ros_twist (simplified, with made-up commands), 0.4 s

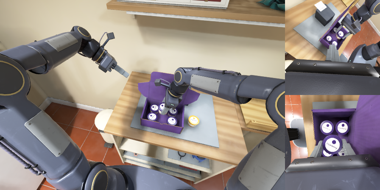R 449 6 126, -2 26 -97, 100 7 0, 56. L 471 203 286, 13 -70 -70, -79 -50 36, 0. Base. Camera 48 20 662, 64 16 -75, 24 -97 0

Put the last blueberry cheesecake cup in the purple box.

right_twist: {linear: {x: 0.016, y: -0.003, z: -0.129}, angular: {x: 0.00, y: -0.02, z: 0.00}}
right_gripper: {position: 0.053}
left_twist: {linear: {x: 0.000, y: 0.000, z: 0.000}, angular: {x: 0.00, y: 0.00, z: 0.00}}
left_gripper: {position: 0.000}
cmd_vel: {linear: {x: 0.000, y: 0.000}, angular: {z: 0.000}}
